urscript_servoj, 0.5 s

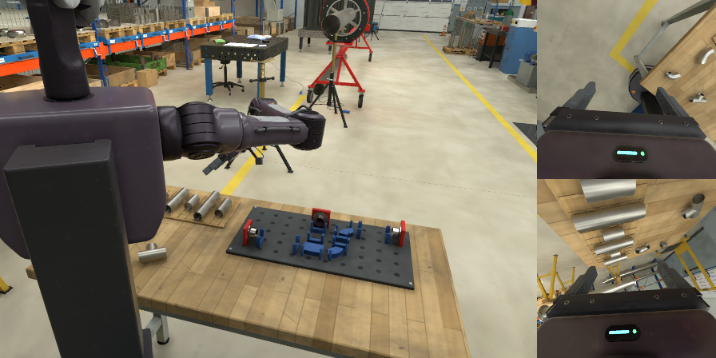R joints 53 75 -57 85 -70 37 44, 485 -325 165, 13 74 -66, -86 41 29, 110. L joints -20 136 23 111 -69 38 136, 441 325 310, 0 0 -100, 0 -100 0, 110. Torso joints 806. Base. Camera -690 -119 713, 85 -30 -44, -32 -95 3
servoj([0.9178, 1.3122, -0.9928, 1.4922, -1.2141, 0.6545, 0.7765]) # right
rq_move(0) # right
servoj([-0.3455, 2.3680, 0.4066, 1.9324, -1.2004, 0.6563, 2.3674]) # left
rq_move(0) # left
set_torso([0.806])
set_base([0.000, 0.000, 0.0000])

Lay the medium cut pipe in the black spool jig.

servoj([1.2517, 0.9095, -1.3942, 1.3558, -1.1586, 0.6311, 0.4800]) # right
servoj([-0.3441, 2.3642, 0.4055, 1.9379, -1.1995, 0.6523, 2.3699]) # left
set_torso([0.808])
set_base([0.000, 0.000, 0.0001])
